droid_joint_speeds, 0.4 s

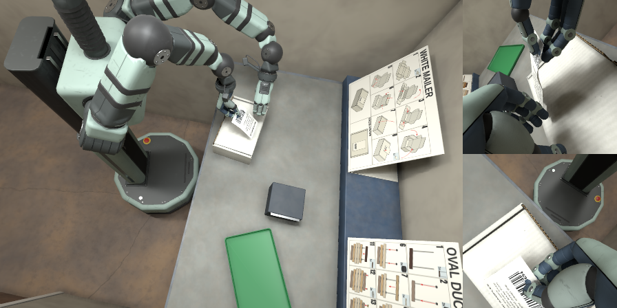R joints 149 -13 40 110 31 -34 -141, 445 -60 974, 69 -33 -64, -65 11 -75, 0, tips 12 35 104, 17 44 104, 2 42 104, -11 39 102. L joints 122 -9 1 69 -53 -39 -53, 525 -2 942, 1 2 -100, 19 98 3, 33, tips 13 -17 105, 17 -62 105, 4 -63 106, -11 -63 102. Torso joints 705. Base. Camera 371 -523 1744, 6 38 -92, 100 -3 5

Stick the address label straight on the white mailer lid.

[-0.01, 0.02, 0.01, 0.01, 0.01, 0.01, -0.02, 1.00, 0.000, 0.000, 0.000, 0.000, 0.000, 0.000, 0.000, 0.000, 0.000, 0.000, 0.000, 0.000, 0.00, 0.00, 0.00, 0.00, 0.00, 0.00, 0.00, 0.59, 0.000, 0.000, 0.000, 0.000, 0.000, 0.000, 0.000, 0.000, 0.000, 0.000, 0.000, 0.000, 0.000, 0.000, 0.000, 0.000]
